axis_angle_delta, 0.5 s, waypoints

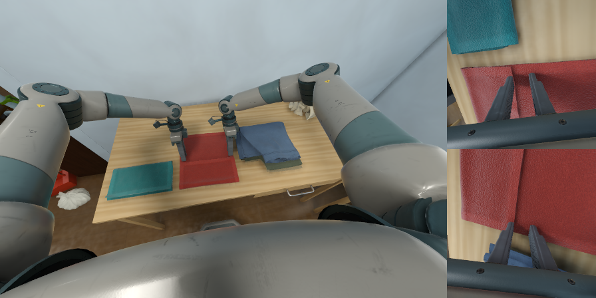R 543 -110 830, -35 0 -94, 94 0 -35, 30. L 548 139 830, -35 0 -94, 94 0 -35, 30. Base. Head -9 57. Camera 126 -10 1525, 53 -8 -84, -15 -99 0

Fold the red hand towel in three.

right position: 7.4 0.0 2.4; rotation: 0.01 -1.00 0.00 15.0; gripper: 3.6
left position: 7.2 0.3 2.4; rotation: 0.00 -1.00 0.00 14.9; gripper: 3.6
base: 0.0 0.0 0.0
